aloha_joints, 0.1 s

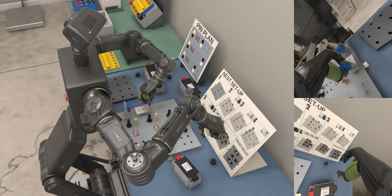R joints 121 82 -108 120 71 -76 54, 444 -383 215, -1 1 -100, 97 -26 -1, 34, tips 15 22 124, 24 71 125, 7 71 125, -10 40 66, -21 39 60. L joints 76 22 -84 99 115 -93 -104, 320 23 79, -1 -15 -99, 100 1 -1, 17, tips 15 -30 124, 24 -62 125, 6 -62 125, -11 -43 56, -22 -42 51. Torso joints 447. Base. Camera -50 -1055 1174, 23 69 -69, 95 -32 0
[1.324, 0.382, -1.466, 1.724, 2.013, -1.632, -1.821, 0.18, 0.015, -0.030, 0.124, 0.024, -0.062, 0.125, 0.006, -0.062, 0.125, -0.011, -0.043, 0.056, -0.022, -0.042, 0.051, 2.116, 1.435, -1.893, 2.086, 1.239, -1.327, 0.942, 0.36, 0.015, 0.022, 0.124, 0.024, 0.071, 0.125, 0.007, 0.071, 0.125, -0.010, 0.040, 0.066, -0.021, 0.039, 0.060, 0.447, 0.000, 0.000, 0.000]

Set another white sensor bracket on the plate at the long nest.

[1.314, 0.382, -1.471, 1.724, 2.003, -1.626, -1.826, 0.02, 0.017, -0.047, 0.118, 0.023, -0.054, 0.122, 0.006, -0.055, 0.122, -0.011, -0.043, 0.056, -0.022, -0.042, 0.051, 2.116, 1.435, -1.893, 2.086, 1.239, -1.327, 0.942, 0.36, 0.015, 0.022, 0.124, 0.024, 0.071, 0.125, 0.007, 0.072, 0.125, -0.010, 0.040, 0.066, -0.021, 0.039, 0.059, 0.447, 0.000, 0.000, 0.000]
